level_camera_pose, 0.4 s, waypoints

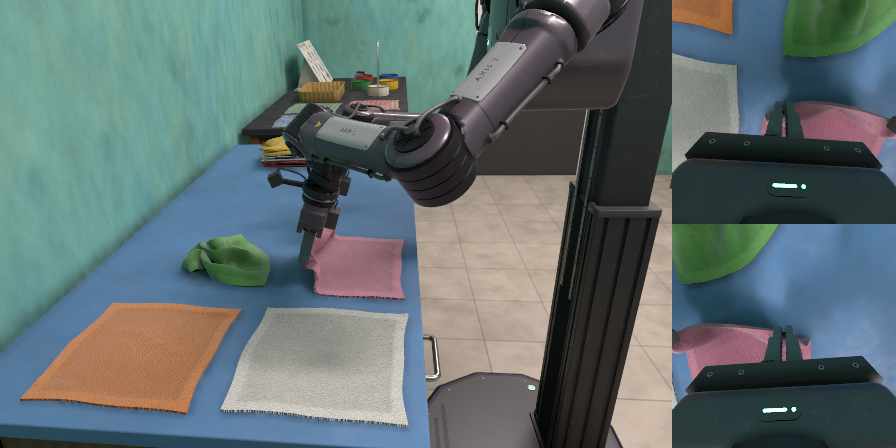R -56 453 1046, -28 96 3, 10 0 99, 5. L -81 454 873, -28 96 3, 10 0 99, 5. Base. Camera 1285, -2 41 91, 100 4 0
R486613511472596503510500599005 L480614468472596503510500599005 B500500500

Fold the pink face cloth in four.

R494606510463593504510500599000 L488606467463593504510500599006
